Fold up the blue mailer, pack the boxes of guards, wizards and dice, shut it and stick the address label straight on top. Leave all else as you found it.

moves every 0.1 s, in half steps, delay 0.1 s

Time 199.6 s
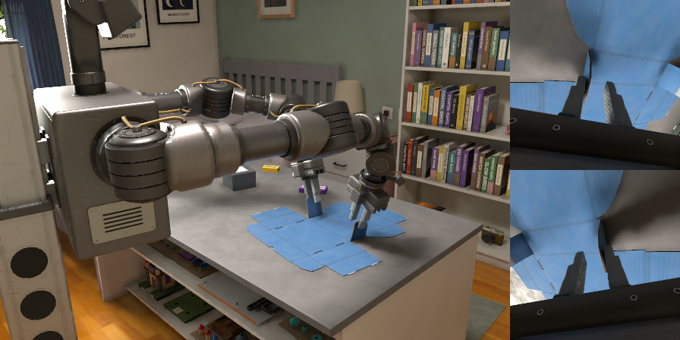C518 R563635541482594529548534419026e534553474 L541635578517594471549466419026e467554592

R470526550 L530524450
R476534542 L524534460498500499500
R483536530502500501500 L520538469
R488532519504500502500 L512532481497500497500
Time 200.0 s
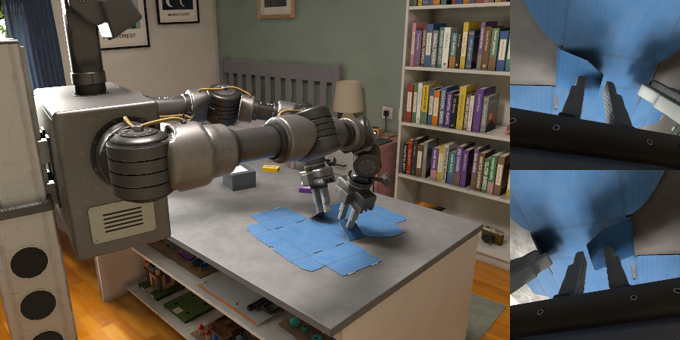C518 R558640550482594529548534419026e527557484 L546640569518594471549466420026e473558581

R493524510506500502500 L507524490495500496500
hold
R499504502
hold
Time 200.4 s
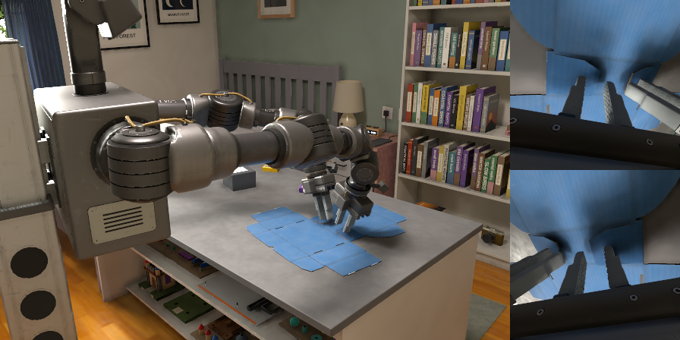C518 R556644552481593531548537420026e525562485 L548644567519593469548463420026e474562579

hold
hold
R507478490491500496500 L494478508508500506500
R514454478482500490500 L487456521517500512500
R524442460476500485500 L476442540524500515500
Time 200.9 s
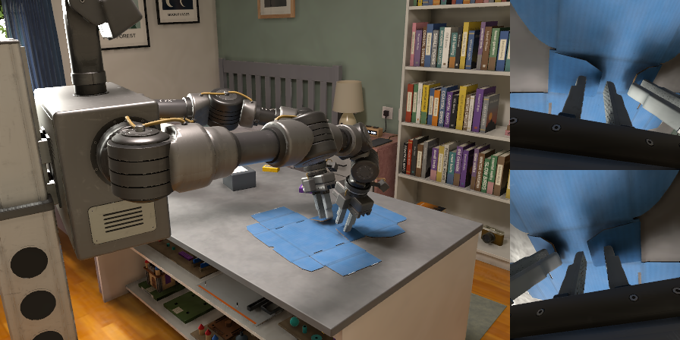C518 R557642551483594528549533419026e525561486 L547642568517594472549467419026e474561579

R525452441474500485500 L461450551526500515500
R507466423474500485500 L434464542526500515500
R479476406476500485500 L407476525523500516500
R451488401482500490500 L390490503515500511500
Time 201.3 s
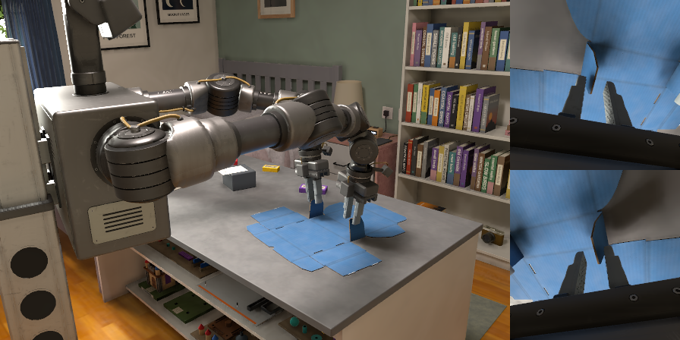C518 R560633539493599511551513415026e527550484 L537633577507599489551487415026e473550581

R434502405 L387504485507502503500e432476599
R427514410 L386516477e433480587
R425520411 L384520477499500502500
R424520409 L385520475
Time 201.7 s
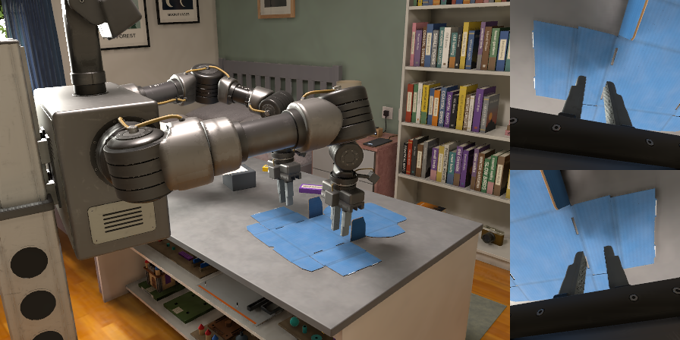C518 R547634520497600506551507414026e539544462 L515634574505600494551493414026e461545600

R427524412 L389522475
R439538428 L409538479
R454556450 L434554483
R472560473 L463560489
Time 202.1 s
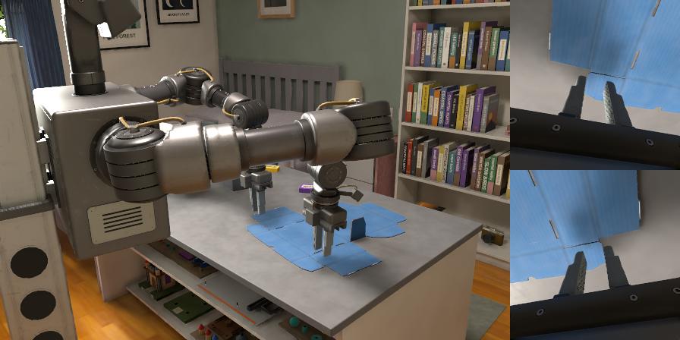C518 R534640504497600506551507414026e544547445 L495640570504600494551493414026e450547611

R488548493 L488548493
R495528507502500501500 L503528493
R493514512 L507514490
R491504516 L511506485
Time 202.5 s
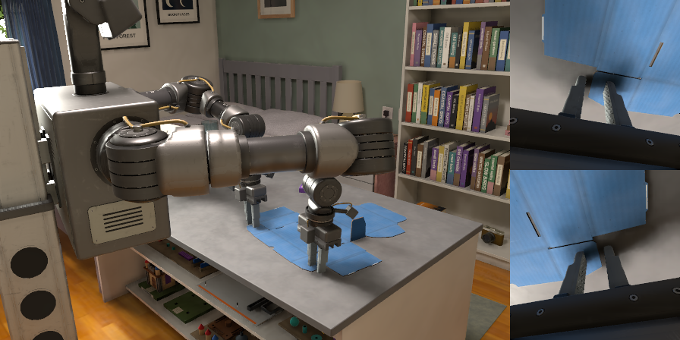C518 R532648503496600506551507414027e545554444 L492648568504600494551493415026e450554612

R490504519e498496521 L512504483
R491498516 L507498488
R493490510 L505490493
R493476510506500502500 L506476492495500496500
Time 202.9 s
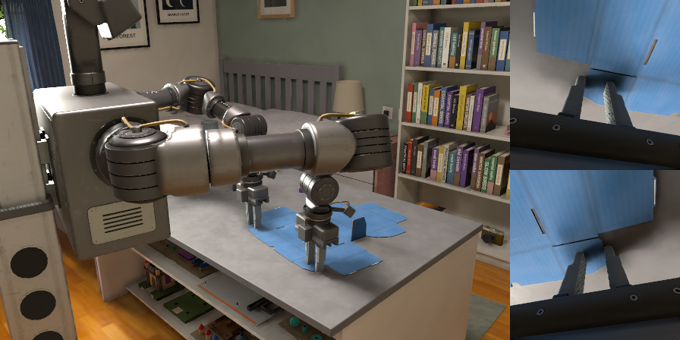C518 R531648504497600505551506414027e544553447 L493648567503600494552494415027e452555610

R493464512509500504500 L507464488492500494500
R490456518510500507500 L510458482490500493500
R486456522510498507500 L514456478490502493500
R483458530512498507500 L519456471486502492500e491476507
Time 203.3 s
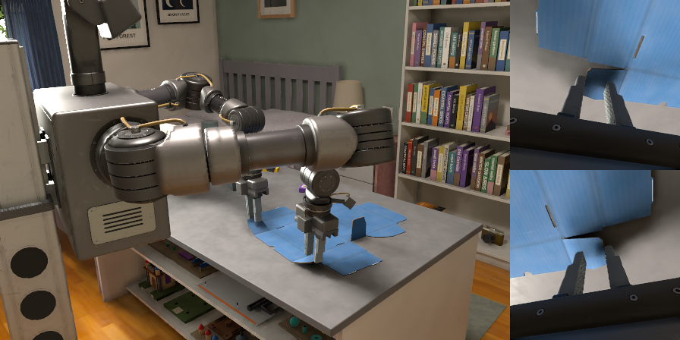C518 R530641506495599509551510415028e545550444 L494641566505599491552490415028e450552611

R484464528516500509500 L518462473484500491500
R500494500521500513500 L500496500481500490500
R520530467522500514500 L480530531479500487500e423552558
R525554461522500514500 L476554540478500486500
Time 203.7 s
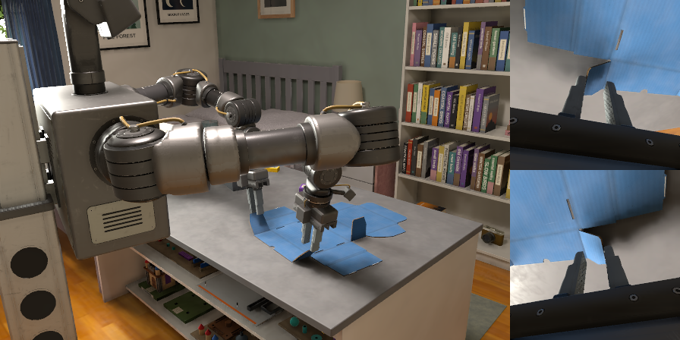C518 R529637507488598519550522417026e545548440 L495637564511598481550478416026e446549614

R514556478519500510500 L485556524481500488500
R500538500 L499538502488500493500
R490514513 L509514484
R487486521502500501500 L513486479
